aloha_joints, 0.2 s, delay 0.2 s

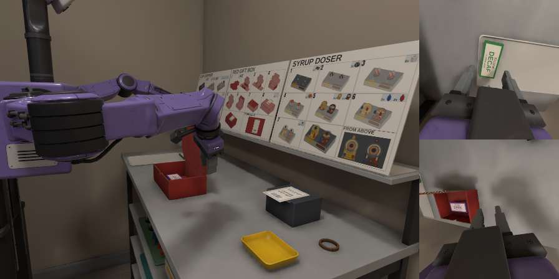R joints 96 74 88 112 -52 -79 53, 503 -242 1011, 21 43 -88, 15 -90 -41, 28. L joints 116 28 18 50 -8 -81 -73, 635 422 946, 0 0 -100, -100 0 0, 64. Torso joints 752. Base. Camera 226 -921 1225, 37 91 -18, 93 -38 2
[2.020, 0.496, 0.319, 0.881, -0.138, -1.410, -1.271, 0.68, 1.667, 1.292, 1.539, 1.963, -0.908, -1.375, 0.921, 0.30, 0.752, 0.000, 0.000, 0.000]

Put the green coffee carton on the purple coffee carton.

[1.942, 0.497, 0.322, 0.875, -0.162, -1.323, -1.316, 0.68, 1.668, 1.291, 1.539, 1.963, -0.908, -1.375, 0.922, 0.30, 0.752, 0.000, 0.000, 0.000]
